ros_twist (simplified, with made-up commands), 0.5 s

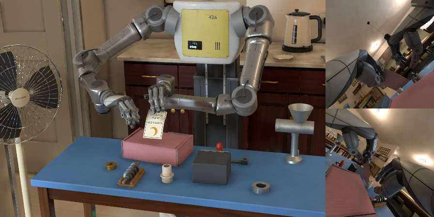R 661 -140 142, 37 56 -74, 41 62 67, 15, tips 16 35 134, 25 66 135, 7 66 135, -11 67 131. L 613 -62 180, 77 31 -57, -61 6 -79, 0, tips 17 -42 134, 25 -55 135, 6 -56 134, -11 -52 131. Base. Camera 2389 619 854, -89 -33 -33, -33 94 -4

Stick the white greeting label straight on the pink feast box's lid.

right_twist: {linear: {x: 0.000, y: 0.000, z: 0.000}, angular: {x: 0.00, y: 0.00, z: 0.00}}
right_gripper: {position: 0.015}
right_thumb: {thumb_x: 0.000, thumb_y: 0.000, thumb_z: 0.000}
right_index: {index_x: 0.000, index_y: 0.000, index_z: 0.000}
right_middle: {middle_x: 0.000, middle_y: 0.000, middle_z: 0.000}
right_ring: {ring_x: 0.000, ring_y: 0.000, ring_z: 0.000}
left_twist: {linear: {x: 0.000, y: -0.003, z: -0.012}, angular: {x: 0.00, y: 0.00, z: -0.01}}
left_gripper: {position: 0.000}
left_thumb: {thumb_x: 0.000, thumb_y: -0.002, thumb_z: -0.001}
left_index: {index_x: 0.000, index_y: 0.000, index_z: 0.000}
left_middle: {middle_x: 0.000, middle_y: 0.000, middle_z: 0.000}
left_ring: {ring_x: 0.000, ring_y: 0.000, ring_z: 0.000}
cmd_vel: {linear: {x: 0.000, y: 0.000}, angular: {z: 0.000}}
